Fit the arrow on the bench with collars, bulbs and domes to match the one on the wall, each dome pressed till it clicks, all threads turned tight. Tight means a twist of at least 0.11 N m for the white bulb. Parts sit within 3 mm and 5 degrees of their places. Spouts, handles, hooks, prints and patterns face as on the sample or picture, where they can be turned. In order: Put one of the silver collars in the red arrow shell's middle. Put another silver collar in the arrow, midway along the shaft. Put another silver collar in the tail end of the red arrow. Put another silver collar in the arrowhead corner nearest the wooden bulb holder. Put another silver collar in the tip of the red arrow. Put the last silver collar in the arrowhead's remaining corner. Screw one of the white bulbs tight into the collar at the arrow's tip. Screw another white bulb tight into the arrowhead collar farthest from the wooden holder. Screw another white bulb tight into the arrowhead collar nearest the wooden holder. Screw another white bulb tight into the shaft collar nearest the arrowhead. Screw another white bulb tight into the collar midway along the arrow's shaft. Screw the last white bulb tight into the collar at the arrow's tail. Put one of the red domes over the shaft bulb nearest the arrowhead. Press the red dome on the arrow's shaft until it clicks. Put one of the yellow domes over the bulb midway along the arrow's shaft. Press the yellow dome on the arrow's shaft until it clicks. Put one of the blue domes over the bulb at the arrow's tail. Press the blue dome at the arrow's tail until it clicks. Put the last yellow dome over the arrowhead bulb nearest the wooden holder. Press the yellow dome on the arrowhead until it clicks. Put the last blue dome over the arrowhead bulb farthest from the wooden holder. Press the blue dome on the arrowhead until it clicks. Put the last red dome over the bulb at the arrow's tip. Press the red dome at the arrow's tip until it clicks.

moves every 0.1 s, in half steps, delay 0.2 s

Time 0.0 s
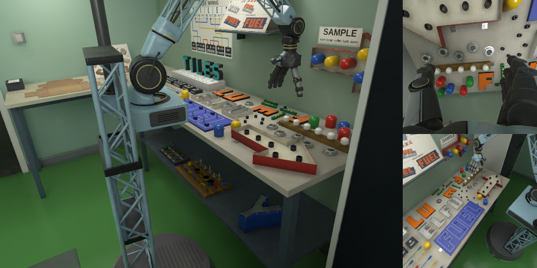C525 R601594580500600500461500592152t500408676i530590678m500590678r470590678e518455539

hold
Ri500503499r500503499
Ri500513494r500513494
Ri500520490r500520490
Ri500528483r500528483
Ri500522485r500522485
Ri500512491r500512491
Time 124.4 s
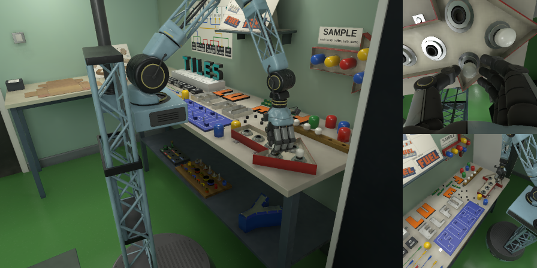C525 R575637514500600500538500407041t500467676i530531678m500531679r470531678e530470556

R500500500501394502500
R499500502502392501500
R500500500502392501500e498486446
R499500498500392500500
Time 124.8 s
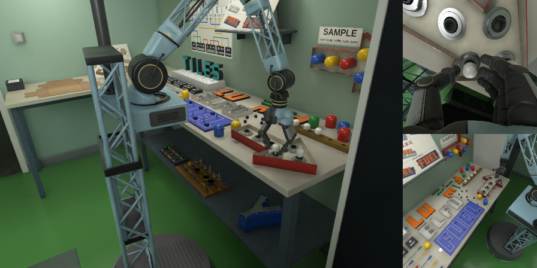C525 R575637514500600500595500469041t500467676i530531678m500531679r470531678e530465540

R500500500500392500500
R500500500500392500500
R501500498500392500500
R500500500502392501500
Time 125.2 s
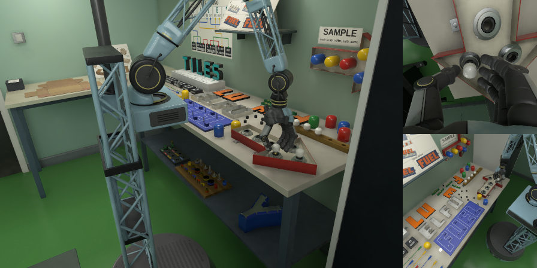C525 R575637514500600500593500538041t500466676i530531678m500531679r470531678e530463532

R499500502502392501500
R500500500500392500500e499498458
R500500500500392500500
R499500502500392500500
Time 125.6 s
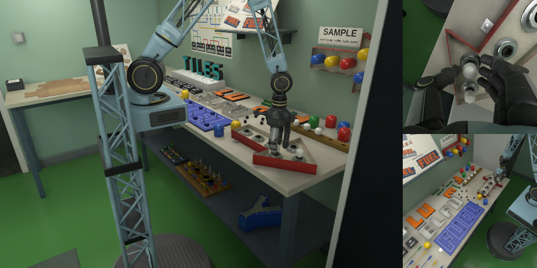C525 R575637514500600500537500593041t500466676i530531678m500531679r470531678e530462521

R499502498500392500500
R500502500500392500500
R499500502500392500500
R500500500500392500500e498504454
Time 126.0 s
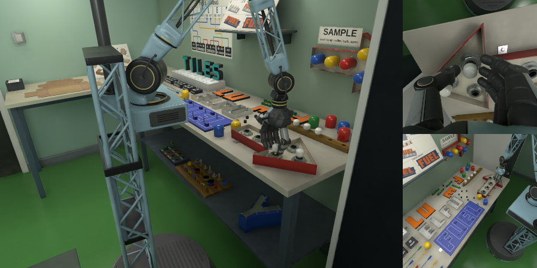C525 R575638514500600500450500587041t500466676i530531678m500531679r470531678e529462509

R498500499500392500500
R500502500500392500500
R500502500500392500500
R500500500502400501500
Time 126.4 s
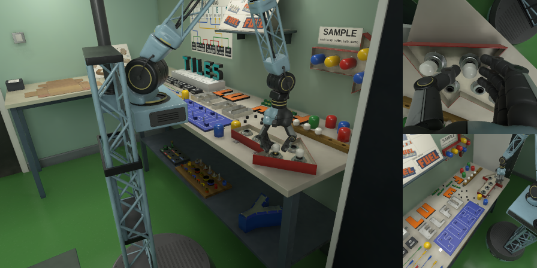C525 R575638514500600500403500524041t500466676i530531678m500531679r470531678e529464499

R500500500502426501500
R500500500500456500500e498510462
R499500502500482500500
R500500500500496500500
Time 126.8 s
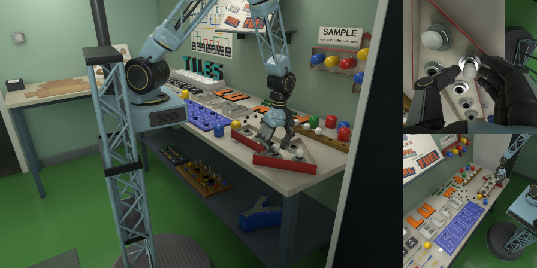C525 R575638514500600500404500471041t500466676i530531678m500531679r470531678e528465490

hold
hold
Rt500503500i500498500m500497500r500498500
Rt500506500i500494500m500493500r500494500
Rt500509500i500491500m500490500r500491500
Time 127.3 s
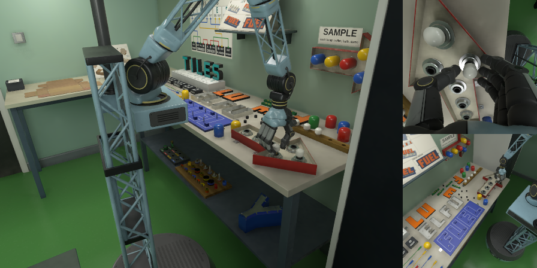C525 R575638514500600500406500467041t500466676i530531678m500531679r470531678e528466487

Rt500511500i500489500m500494500r500489500
Rt500505500i500495500m500499499r500495500
Rt500499500i500496500r500496500
Rt500507497i500499499m500492498r500499499
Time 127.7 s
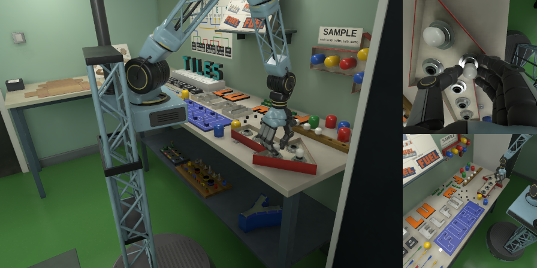C525 R575638514500600500406500467028t500474676i530521678m500525679r470521678e528466487

Rt500516494i500494498m500487497r500494498
Rt500525490i500490496m500484495r500490496
Rm500484495
R498498499500504500500i500494498m500482495r500494498
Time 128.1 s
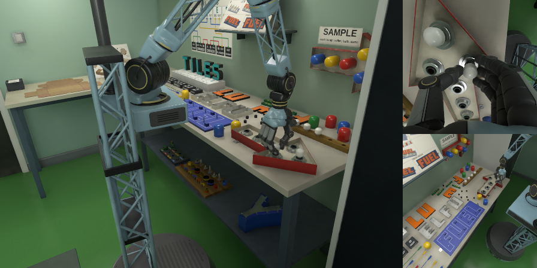C525 R575638514500600500406500467027t500475676i530517677m500525679r470517677e528466487

R496498499500518500500t500522491i500497499m500480494r500497499e498500493
R496498499500540500500
R494498498500574500500t500521491m500481494
R494498500500600500500
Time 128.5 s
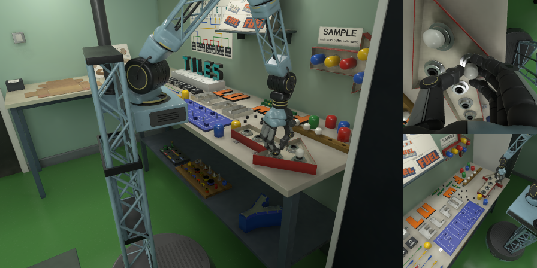C525 R576638514500600500402500480026t500477675i530509674m500526679r470509674e529466487

R496498501500612500500t500520492i500501501r500501501
R496498501500614500500m500482495
R496498501498614499500t500519492
R495498503498614499500
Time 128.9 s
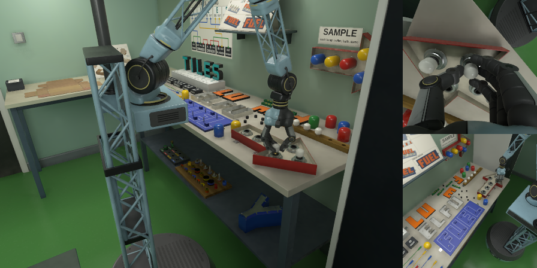C525 R576638513500600500416499554026t500477675i530510675m500526679r470510675e529464497

R495498503500614500500t500518493i500501500
R497498503500614500500m500483495r500501500
R497498503498614499500
R499498504498614499500t500517493
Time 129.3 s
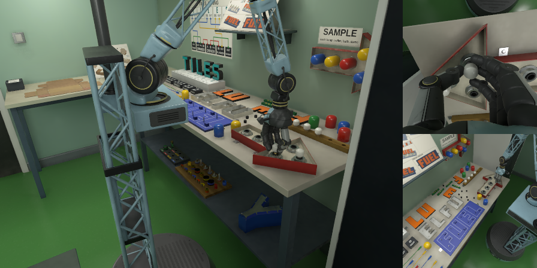C525 R575638513500600501472499596026t500477676i530510675m500526679r470510675e530463505

R499498504498614499500
R499498504500614500500t500518493
R501498504500614500500
R501496502498614499500
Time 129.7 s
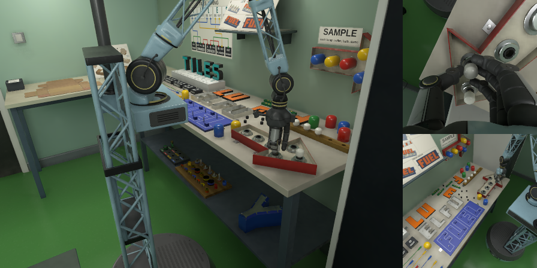C525 R575638513500600500552500585026t500477676i530511675m500526679r470511675e530463515

R503496503498614499500
R503496503500614500500e499506564
R504496501500614500500
R504496499498614499500
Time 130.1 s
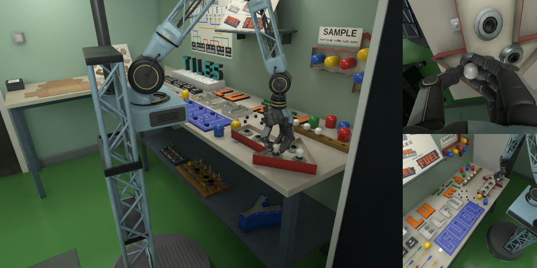C525 R575638514500600501600500509026t500477676i530511675m500526679r470511675e530463529

R504496499498614499500
R505496497500614500500
R503496497500612500500
R503496497498610499500
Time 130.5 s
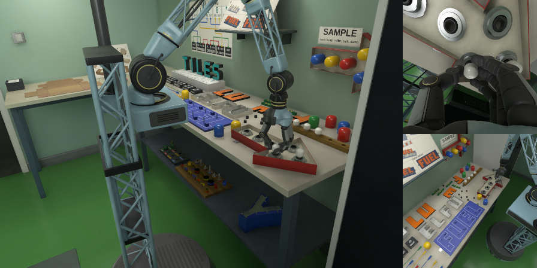C525 R575638514500600500574500433026t500477676i530511675m500526679r470511675e531466541

R503496497498606499500
R502494494500604500500
R502494494500602500500
R500494494500600500500
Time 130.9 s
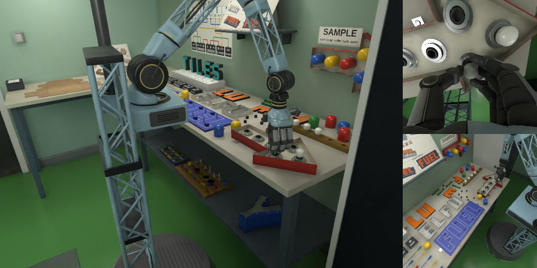C525 R575638515500600500506500400026t500477676i530511675m500526679r470511675e531470553

R499494496498598499500
R499494496498598499500t500517493e497526557
R497494495498596499500
R497494495501596498500
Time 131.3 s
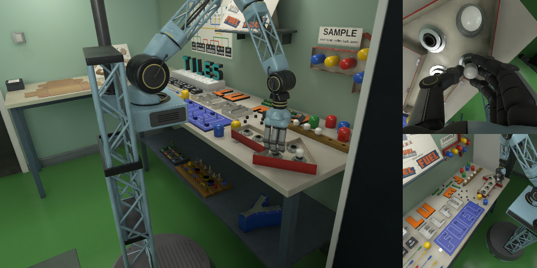C525 R575638514500600500446500416026t500476676i530511675m500526679r470511675e531474562

R497494495501596498500e496526545
R497494495500594500500
R497494497498592499500
R497494497498588499500
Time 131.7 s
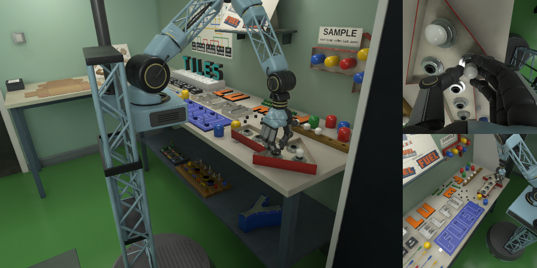C525 R576638514500600500403500477026t500476676i530511675m500526679r470511675e531482574

R497492497501580498500
R497494497501566498500e495522532
R496492499500548500500e494528538
R496492499500530500500e495520528
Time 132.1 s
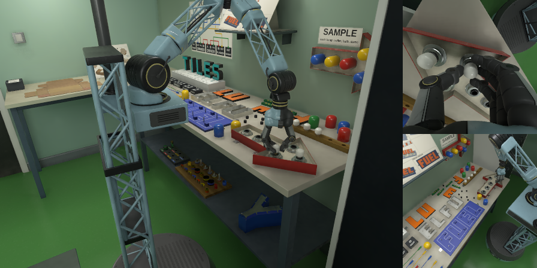C525 R576639514500600500404500529026t500476676i530511675m500526679r470511675e531485579

R496494499500514500500e497504512
hold
hold
hold
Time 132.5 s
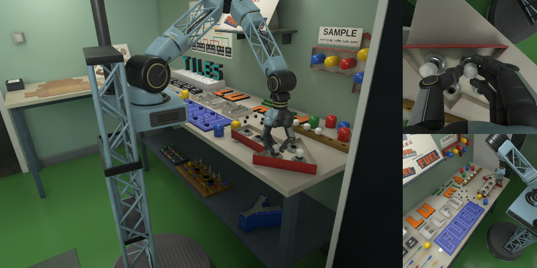C525 R576639514500600500411500546026t500476676i530511675m500526679r470511675e531490584

Rt500510496m500490497
Rt500502500m500498500
Rt500499500m500501500
Ri500501500r500501500
Rt500500499i500502500m500501499r500502500
